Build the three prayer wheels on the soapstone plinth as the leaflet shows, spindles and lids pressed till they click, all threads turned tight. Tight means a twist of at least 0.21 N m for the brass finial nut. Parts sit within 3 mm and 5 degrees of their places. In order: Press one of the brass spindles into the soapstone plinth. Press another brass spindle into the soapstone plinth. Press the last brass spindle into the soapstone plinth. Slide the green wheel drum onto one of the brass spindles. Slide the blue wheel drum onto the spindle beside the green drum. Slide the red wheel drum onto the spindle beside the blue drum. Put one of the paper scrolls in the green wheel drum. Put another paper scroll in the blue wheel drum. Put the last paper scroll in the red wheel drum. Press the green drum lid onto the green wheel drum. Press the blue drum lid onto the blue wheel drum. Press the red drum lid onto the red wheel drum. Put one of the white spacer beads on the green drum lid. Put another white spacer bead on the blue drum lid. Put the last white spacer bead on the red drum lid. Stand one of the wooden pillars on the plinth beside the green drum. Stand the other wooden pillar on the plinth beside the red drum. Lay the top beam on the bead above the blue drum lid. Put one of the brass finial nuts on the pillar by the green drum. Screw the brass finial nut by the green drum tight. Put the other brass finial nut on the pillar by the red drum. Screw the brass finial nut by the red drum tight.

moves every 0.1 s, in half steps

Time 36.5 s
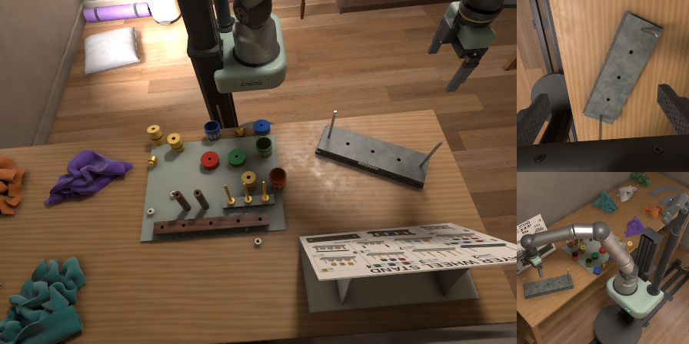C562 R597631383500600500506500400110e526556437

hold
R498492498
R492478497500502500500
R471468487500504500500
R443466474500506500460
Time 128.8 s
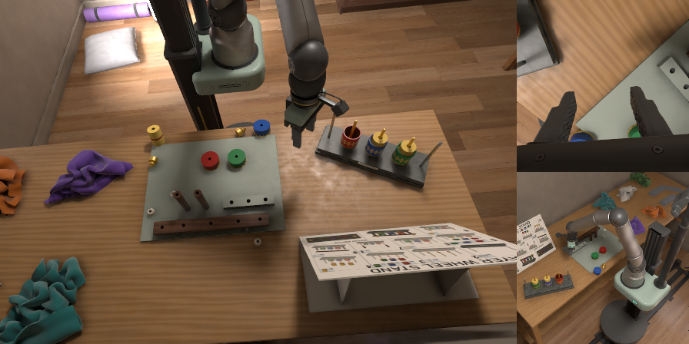C562 R517664362502599490442493419055e494551436

R395512499496506498500
R394512503498506500500
R394512507498508500500
R395512513496508500500
R395512519496508500500
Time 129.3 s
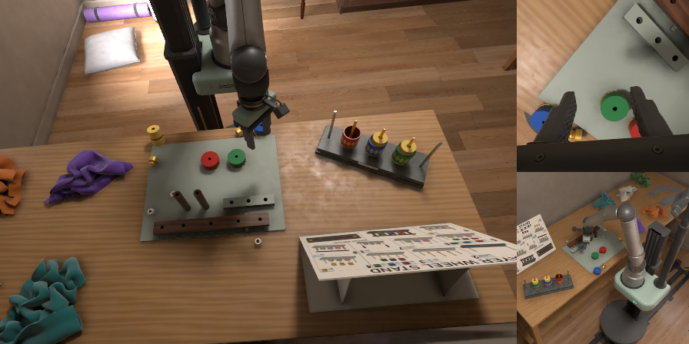C562 R488667365503599486436491423055e483548439

R396510523496508498500
R398510525496508498500
R398510529496508500500
R399510533498508500500
R399510537498508498500
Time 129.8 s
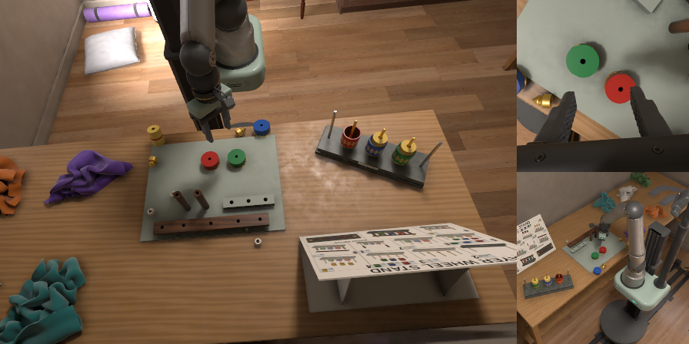C562 R460670373503598483431490429055e473546443

R401510538496508498500
R401510538496508500500
R399510538498508500500
R399512537498508500500
R401514538496510500500
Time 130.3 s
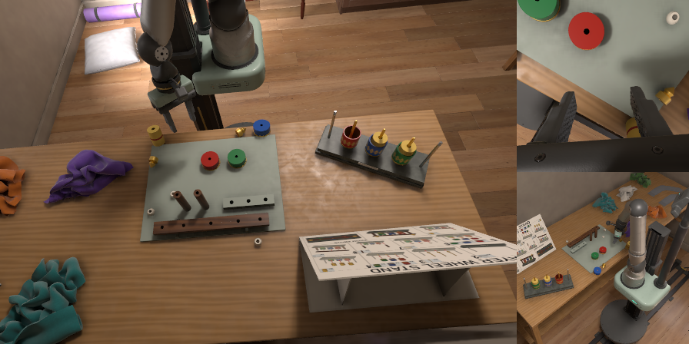C562 R433673384503598479425488435055e466545443

R401518538494512499500
R403522538496510498500
R403528536496508500500
R411536533496506500500
R425550530498504500500
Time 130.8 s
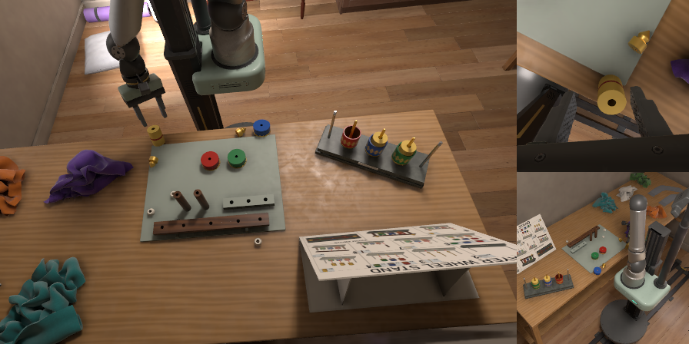C562 R407681395502597475420486442055e455549434

R444556522500504500500
R471548511
R492532503
R500514500
hold
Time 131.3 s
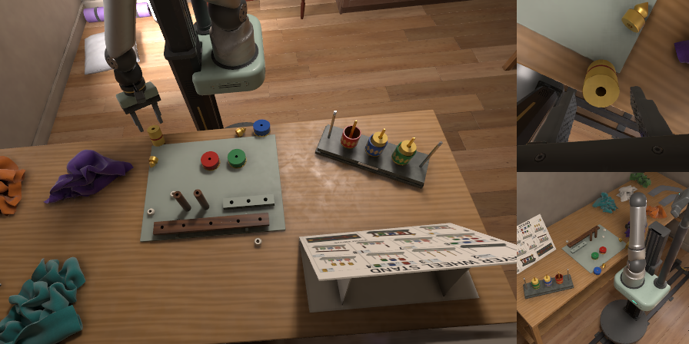C562 R402690397502597475419487443055e444555425

R502500500498502500500
hold
R500500500500500500500
R500502500
R502508498502500502500
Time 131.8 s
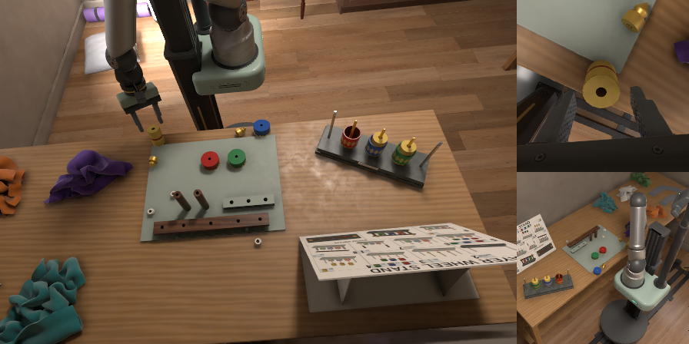C562 R402691397501597474419486444055e444555425

R502516496
R501520494502500502500
R502520496
R502518496
R500514498
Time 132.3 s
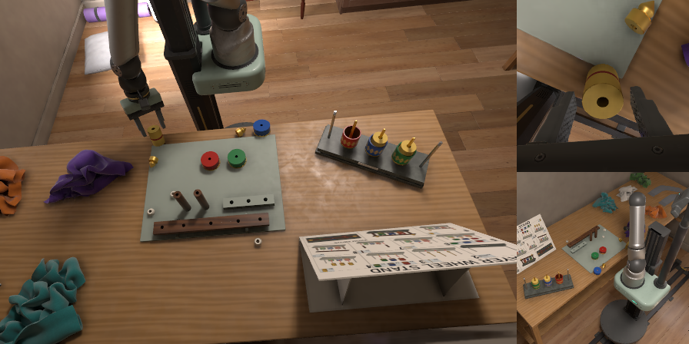C562 R402696396500597476419486443055e442557422

hold
hold
R500500500500500500478
hold
hold
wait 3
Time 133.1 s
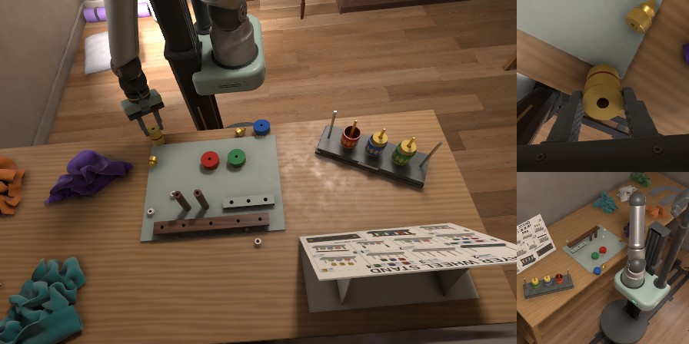C562 R402696396500597476419486443039e441558421

R500486498
R506470497502498500500
R525450491
R546436481502496502500
R568440473502494502500
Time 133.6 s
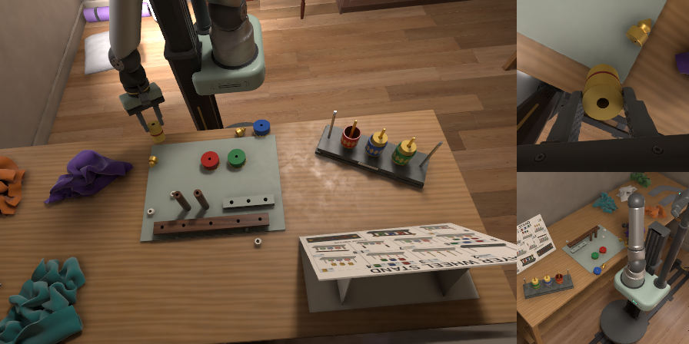C562 R408686393500597477420486442039e452552427

R583450467504492500500
R589460463506490499500
R595468462506488501500
R597474462504488502500
R595476462504490502500
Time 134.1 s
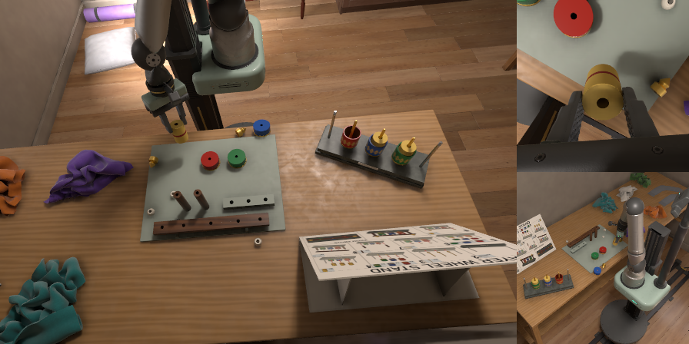C562 R432675383501598481426488433039e467547438

R595476462504492500500
R597476462504492500500
R597478462502492500500
R599478462502492500500
R599478466504492500500
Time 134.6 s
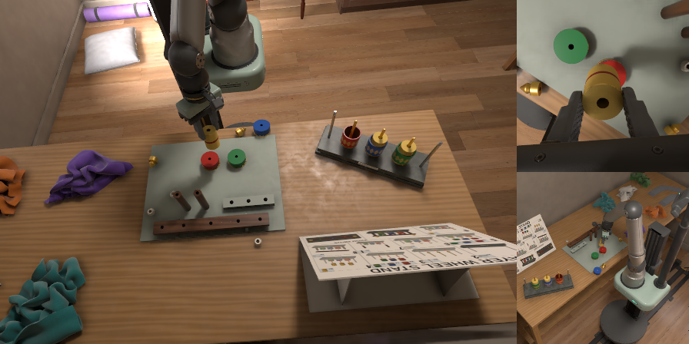C562 R458669372501599485432490427039e474546442

R602476471504492500500
R602476477504490500500
R601476484504490502500
R601476488504492502500
R604474493504492500500
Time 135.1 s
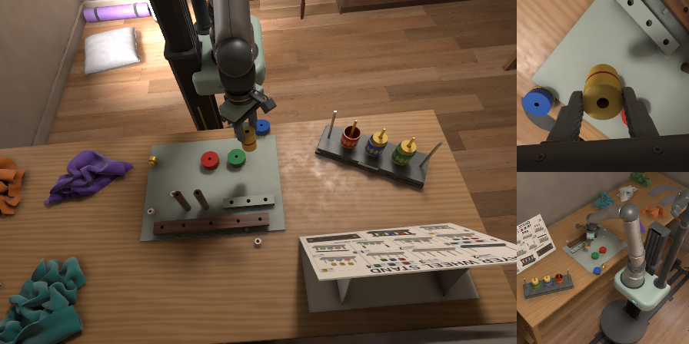C562 R486662366501599489438492422039e482547442

R602472500504490500500
R601472506502492500500
R602474512502492500500
R602474518504492500500
R601474524504492502500
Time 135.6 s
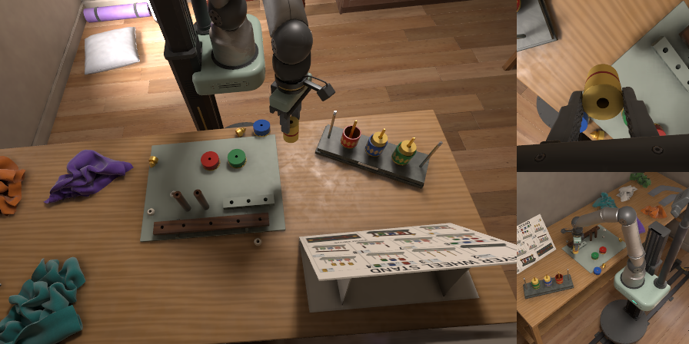C562 R514655367501600492445494417039e488547444

R599474528504490502500
R598474530504490500500
R598478532506490499500
R600486534506488501500
R600496532506488501500
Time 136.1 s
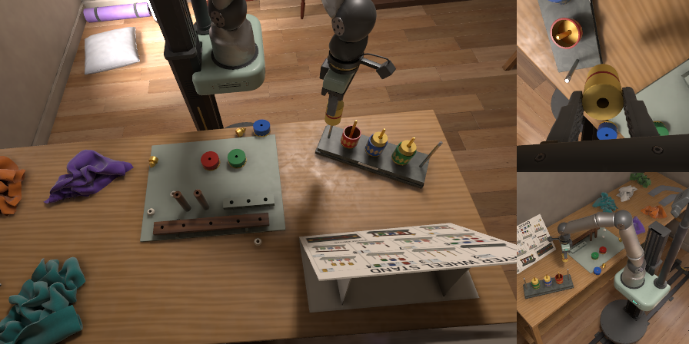C562 R542649375501600497453498412039e497549444

R589514529504490502500
R573530525502492500500
R544536516502496500500
R517532504
R502520500
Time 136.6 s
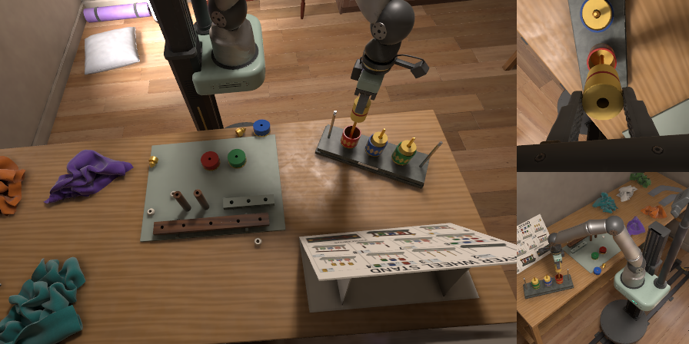C562 R558656380500600500458500409039e507554441

hold
hold
hold
R500508500500498500500
R500518502
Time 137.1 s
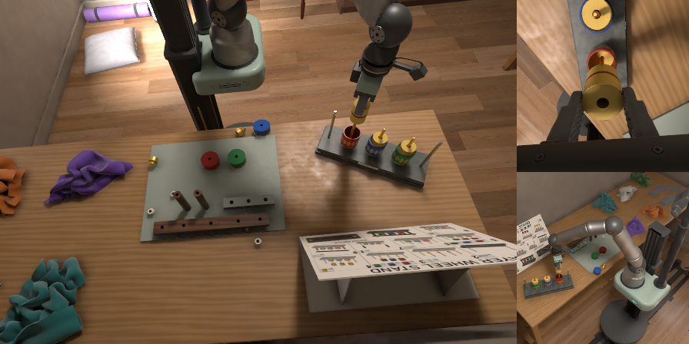C562 R558657380500600500459500409039e507554441

R502522502
R500522500
R498528500
R500536500
R500548500
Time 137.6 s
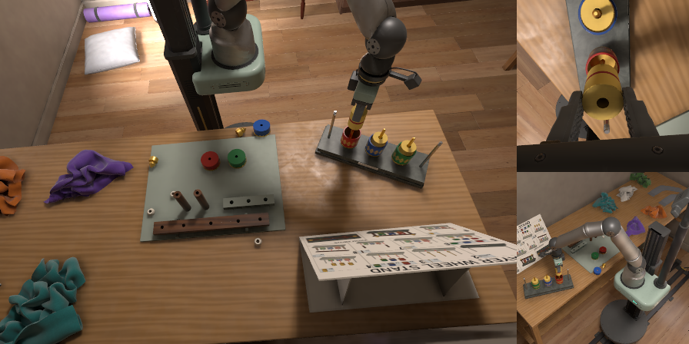C562 R558665380500600500459500409039e510556439

R500558500500500498500
R500562500
R502558500
R500550500
R498540500
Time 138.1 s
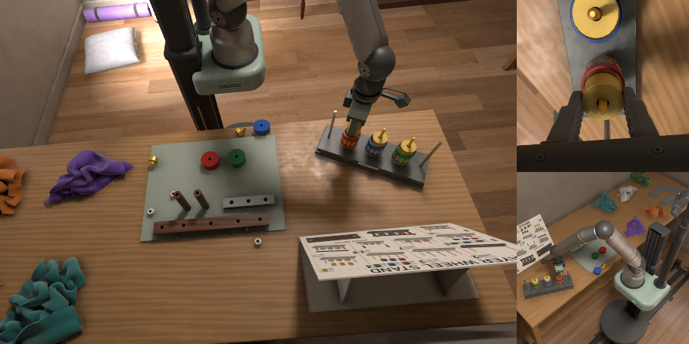C562 R558681380501600500459500409039e517561434

R500528500
R502518500
R500508500
R500504500
hold
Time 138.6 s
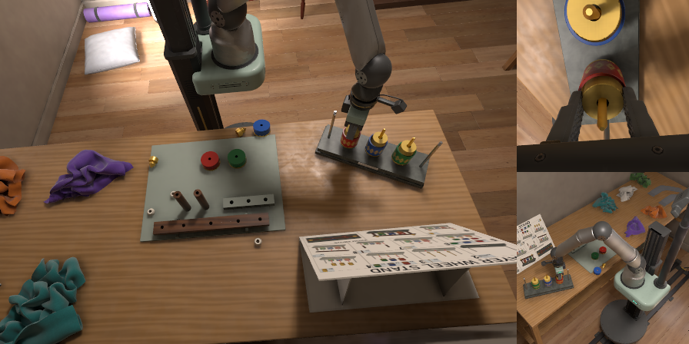C562 R558685380501600500459500409039e518563433

hold
R500500500
hold
hold
hold
R500500500500500500512
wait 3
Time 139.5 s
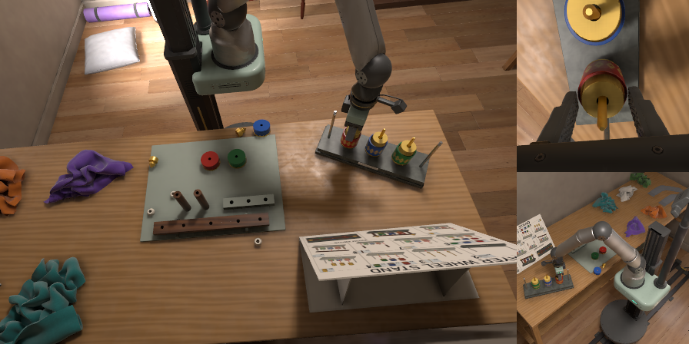C562 R558685380501600500459500409051e518563433

R500496500
R500486500
R498466500
R492438499
R476422496
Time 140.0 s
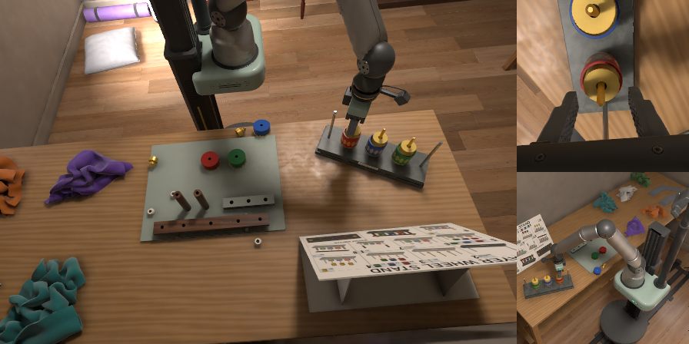C562 R557675380501600500459500409051e515560435

R449424493
R427440491500500502521
R410462489
R404484488
R400498488
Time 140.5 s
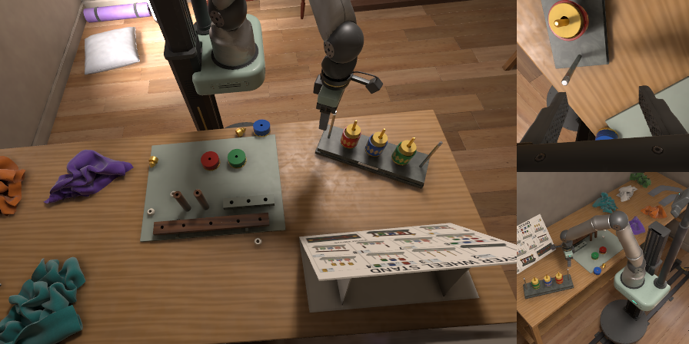C562 R534663378500600499459500409072e499551441

R398508488
R398516486
R400522486
R400524488
R400524488
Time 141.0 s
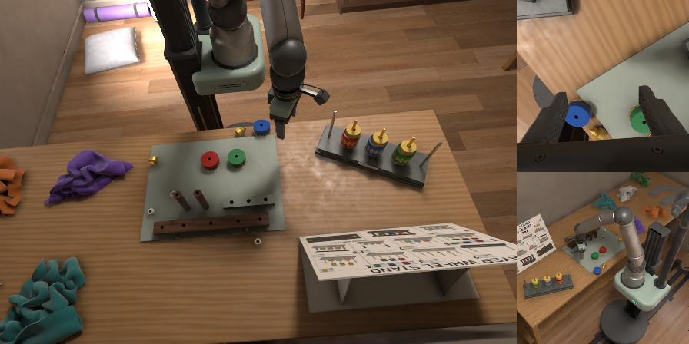C562 R506668375500600500459500409072e489548440

R400526488
R404532488
R406538488
R410546489
R417556490
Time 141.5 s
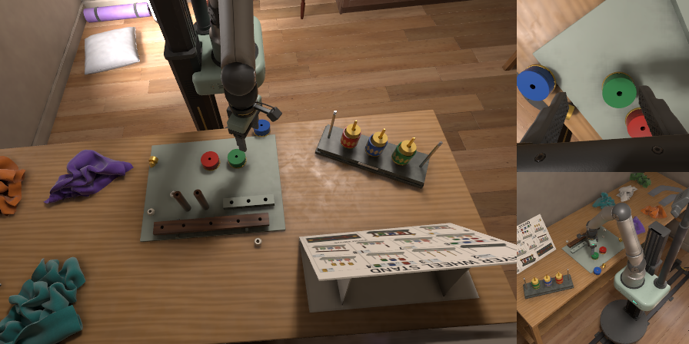C562 R481679373500600500459500409072e485550432

R429566491
R447576493
R467572495
R486552497
R496530500
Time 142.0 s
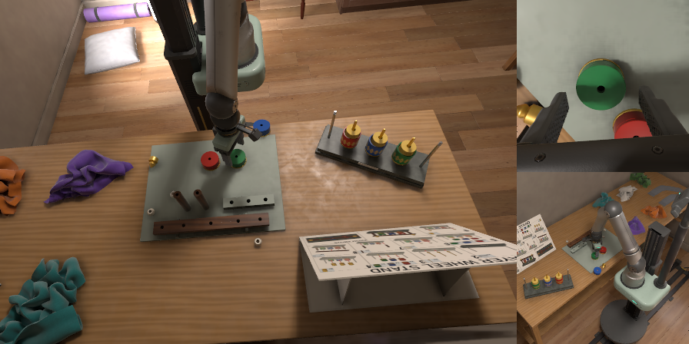C562 R470696371500600500459500409072e483558415

R502514502
hold
R500500500
hold
R500502500
R500514500
R500524500
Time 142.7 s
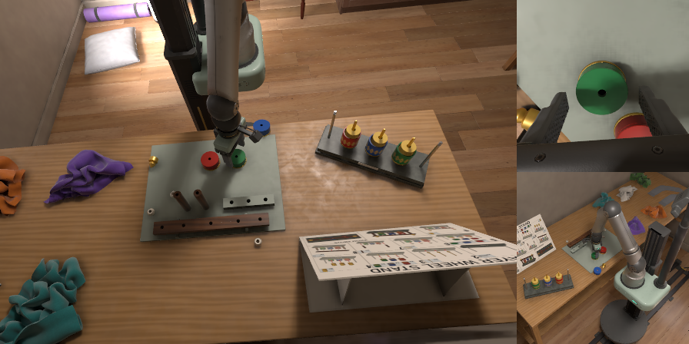C562 R470698372500600500459500409072e483560412

R500526498
R500526500
R500524500
R500520500
hold
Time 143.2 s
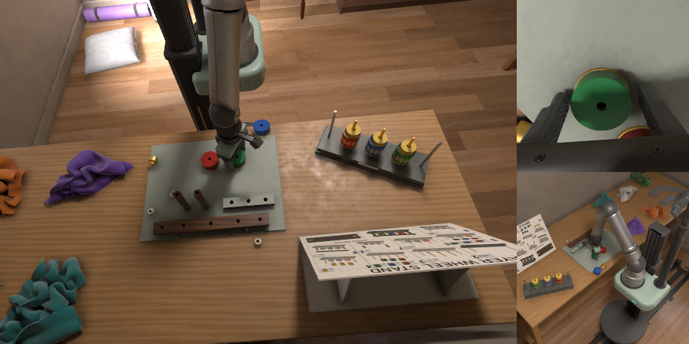C562 R470705371500600500459500409072e481563406

hold
R500500500500500500472
R500500500
hold
hold
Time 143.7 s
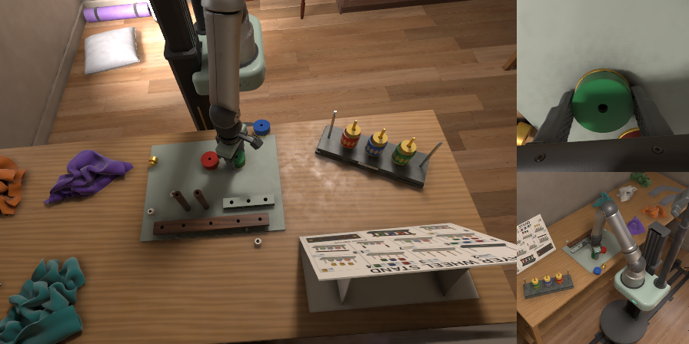C562 R470705371500600500459500409056e481564406

hold
hold
R502484500
R508466499
R530446499
R556436498
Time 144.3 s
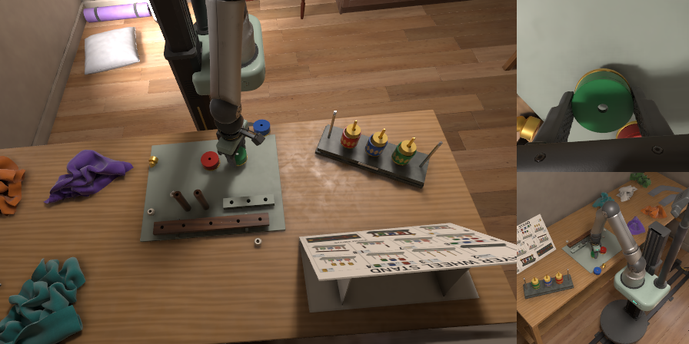C562 R473698371500600500459500409056e484560412

R580436498
R592444497
R598450496
R600456496
R604460495
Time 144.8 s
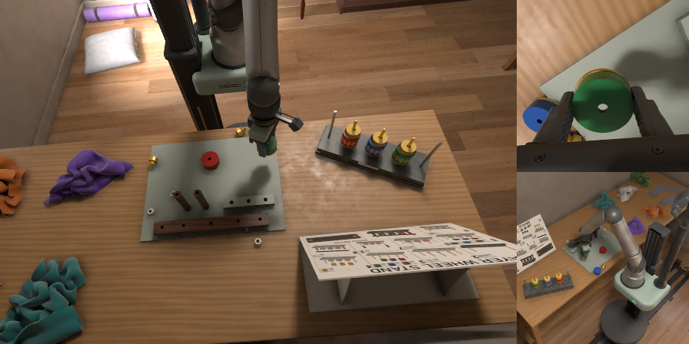C562 R498683370500600500459500409056e494554427

R604462495
R606464495
R606466495
R606468495e542510516
R606468497
